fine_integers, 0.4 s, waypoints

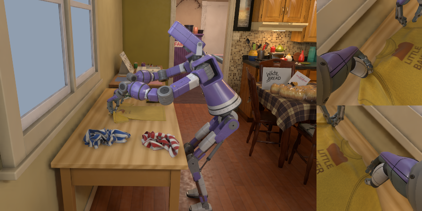R 672 -126 840, 3 1 -100, 91 42 3, 17, tips 13 31 124, 23 63 127, 4 62 126, -13 62 122. L 673 131 853, -1 0 -100, -91 42 1, 0, tips 18 -46 122, 22 -59 126, 5 -52 123, -12 -51 122. Base. Camera 407 1866 1450, -2 -95 -30, -100 1 2
67206,-12580,84026,16835,26305,380,1693,1340,3081,12371,2296,6330,12727,377,6217,12581,-1250,6248,12172,67349,13136,85282,16872,-26418,-82,0,1753,-4564,12202,2181,-5866,12586,503,-5216,12307,-1226,-5096,12171,0,0,0

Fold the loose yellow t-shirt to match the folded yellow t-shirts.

67152,-12469,83388,16725,26264,590,3140,1481,2120,12390,2139,7222,12518,374,7194,12529,-1252,7282,12176,67351,13141,85280,16871,-26419,-85,0,2103,-8043,9964,1940,-3146,11206,469,-4459,11871,-1227,-5088,12172,-8,1,0
